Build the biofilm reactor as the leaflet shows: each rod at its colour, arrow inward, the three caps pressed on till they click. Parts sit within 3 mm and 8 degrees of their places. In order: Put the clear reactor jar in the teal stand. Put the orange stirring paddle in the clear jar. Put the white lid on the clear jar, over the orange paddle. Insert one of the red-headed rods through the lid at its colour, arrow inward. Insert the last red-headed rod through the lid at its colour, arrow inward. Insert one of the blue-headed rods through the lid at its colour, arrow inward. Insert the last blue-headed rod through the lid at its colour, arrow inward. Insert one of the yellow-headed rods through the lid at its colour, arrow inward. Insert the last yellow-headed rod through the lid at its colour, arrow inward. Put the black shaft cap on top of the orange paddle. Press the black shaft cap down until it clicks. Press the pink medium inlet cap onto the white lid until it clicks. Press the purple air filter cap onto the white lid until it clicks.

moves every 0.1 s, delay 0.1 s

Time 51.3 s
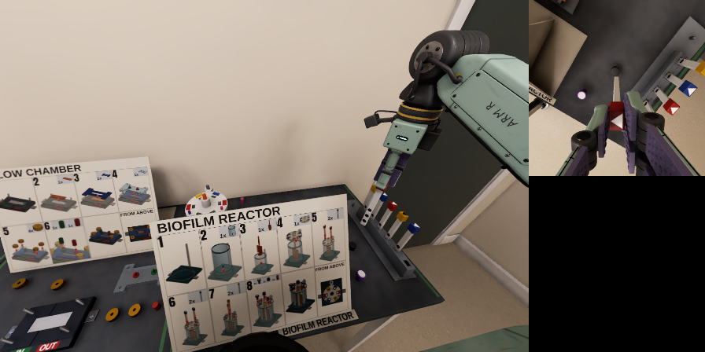C536 R570569334500600499566500575013e583548254

R436486517500461501500e487492534
R434487508501461501500e485489527
R433487498501462501500e486490522
R433489490500463501500e487492521
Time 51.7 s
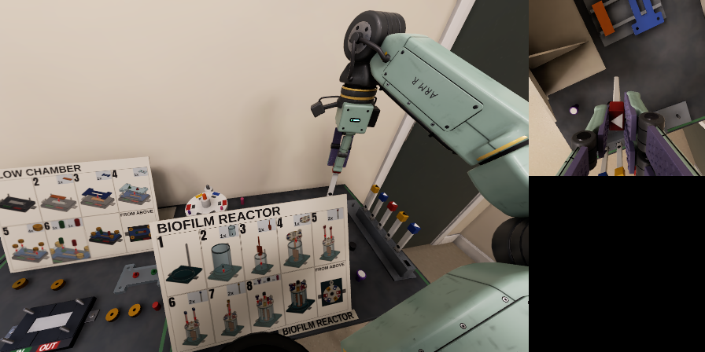C536 R543563341500600500516500599013e577544269

R436490483500464501500e487493520
R436491479500465501500e486494522
R436491477499466501500e483494525
R435492477499465500500e479494529
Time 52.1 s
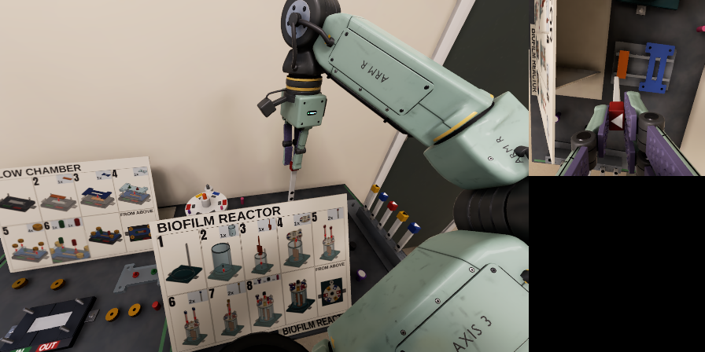C536 R515559335500600500463500593013e571540278

R435493477500465500500e474494532
R436493479500466501500e470494533
R436494480499466501500e463496538
R435495480499465501500
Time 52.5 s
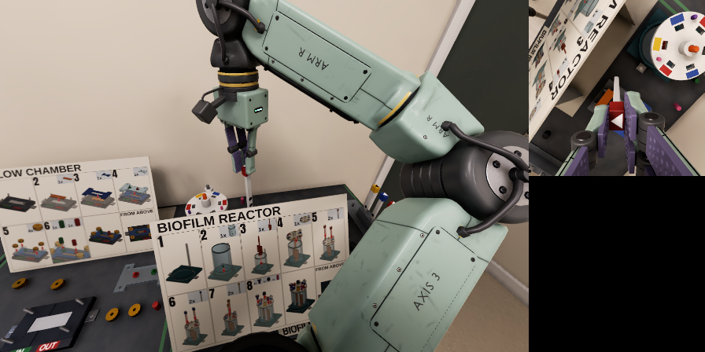C536 R488555325501600500422500562013e560537291

R437497482500467501500
R440498485500469501500
R449499493500474501500
R458499503500478501500
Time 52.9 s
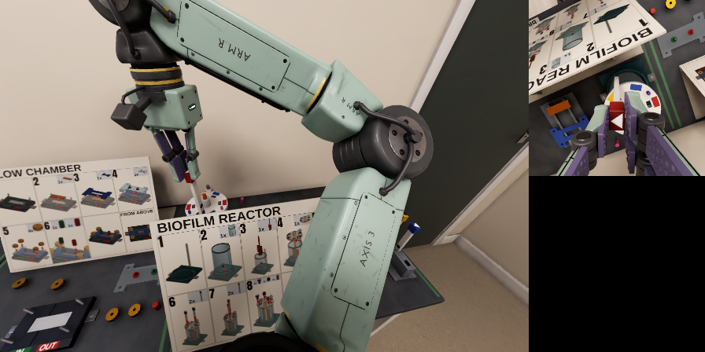C536 R461554317501600500401501517013e540535306

R466500516500481501500e466502516
R474501525500484501500e473502511
R483502525500489501500e482501507
R491501518501494500500e491500503
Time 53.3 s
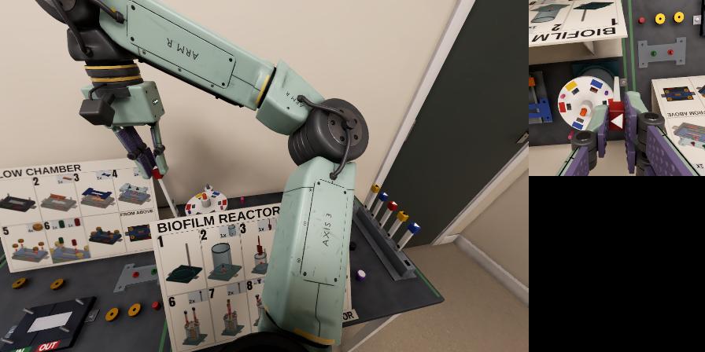C536 R445553322500600499401500487013e524535313

R497500510
hold
hold
hold
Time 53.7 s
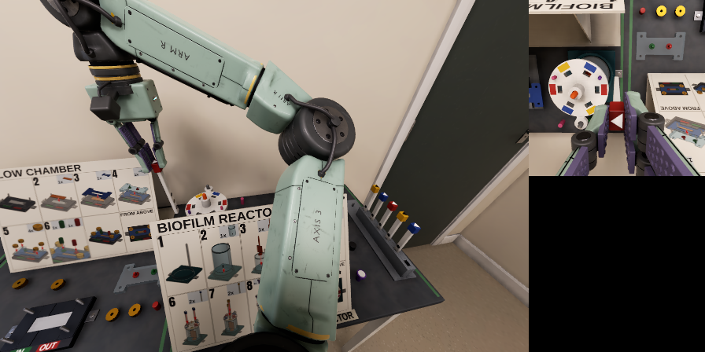C536 R443554327500600500402500481013e521536314

R504500503
R508500507
R515501512e512500496
R519501514e516499494
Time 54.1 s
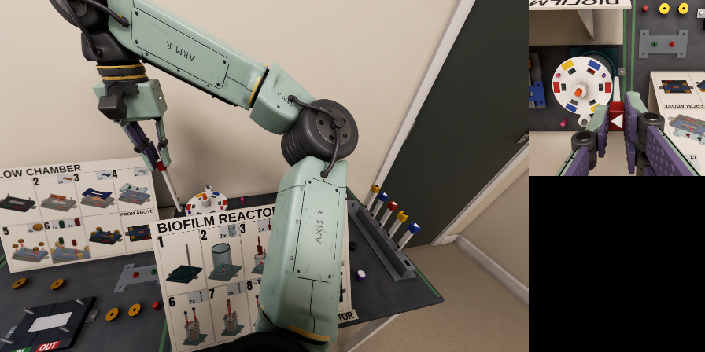C536 R445554329500600500402500481013e523536314

R516500512e513499495
R511501508e508500497
R505504504
R502506501
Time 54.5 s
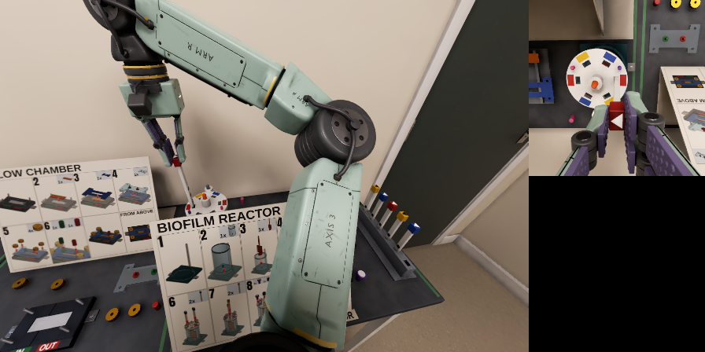C536 R451555334500600500402500482013e528536312

R500508500
R500508500
R500505500
hold
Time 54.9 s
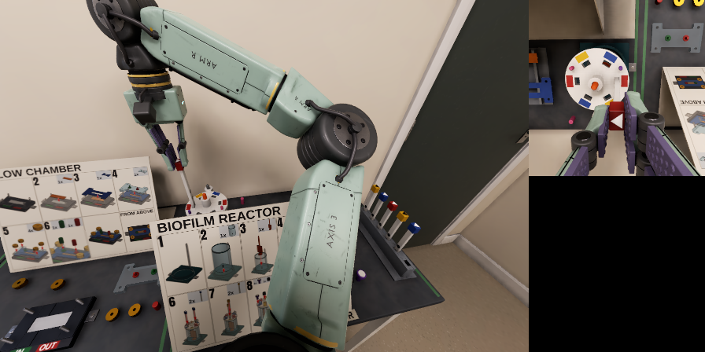C536 R452558334500600500402500482013e529537313

hold
R500505500
R500513500
R500523500501500500500
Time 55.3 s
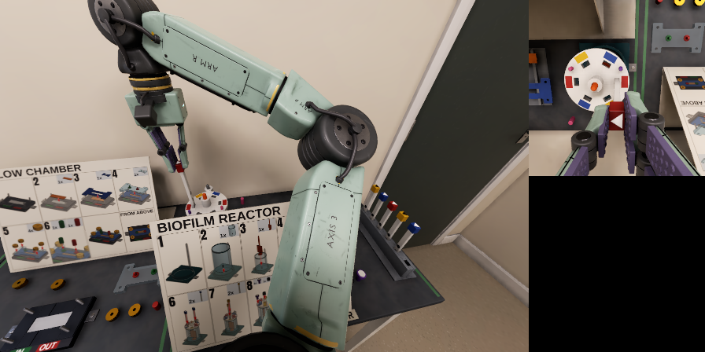C536 R451559334500600500402500482013e530538313

R500532500
R499541501500500500500
R499547500
R500544500
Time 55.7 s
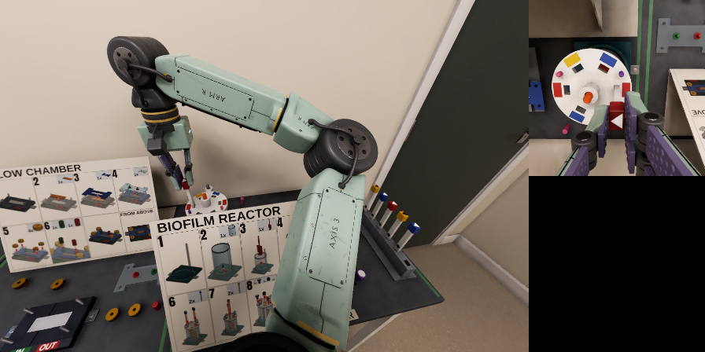C536 R451574334501600501402501482013e533544315

R500537500
R500524500e505509502
R500515500500500500510e503503500
R500507500500500500506
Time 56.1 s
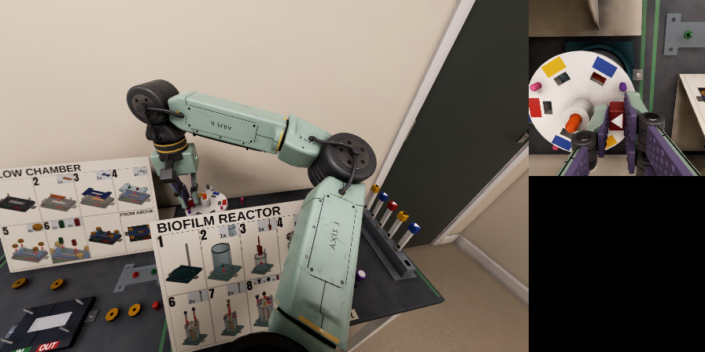C536 R451588334501600500402501482013e536551318

hold
hold
R500500500
hold
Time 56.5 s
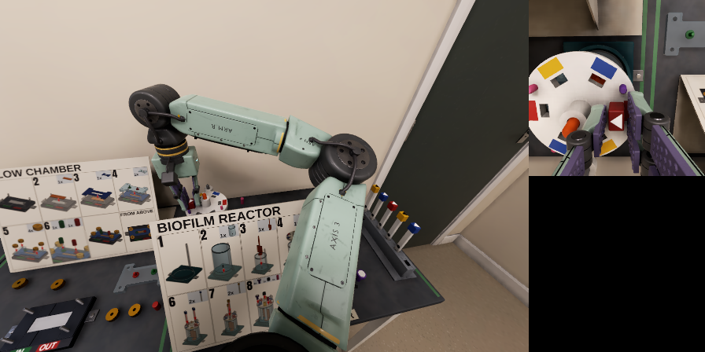C536 R451590334500600500402500482019e537551318

hold
hold
R500494500500501500500
R500486500500503500500
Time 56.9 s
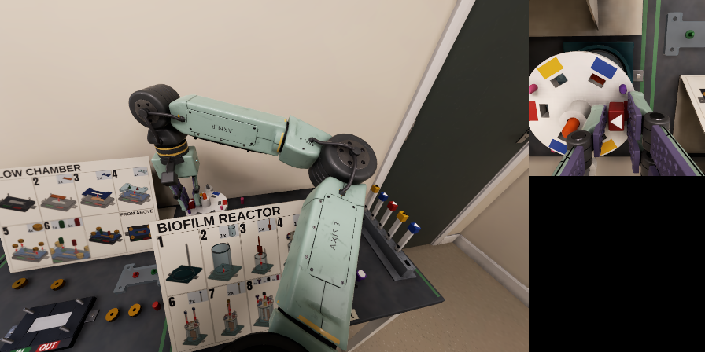C536 R451590334500600500402500482019e537551318

R500477500500505500500
R501472500500507500500
R507475500500510500500
R515479500500513500500
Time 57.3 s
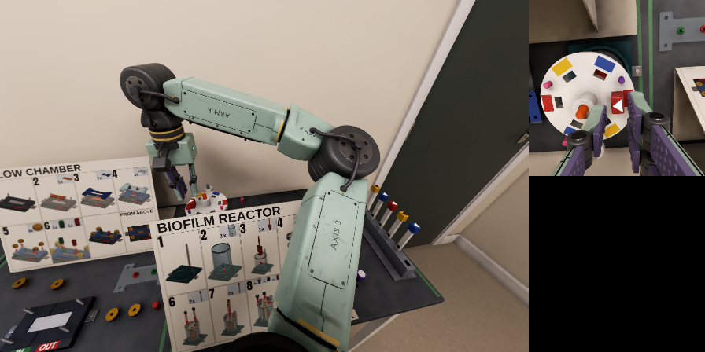C536 R452580334500600500400500490019e536547316

R529484501500520500500
R542488502500527500507
R553492503500533500500
R560495503500537500500
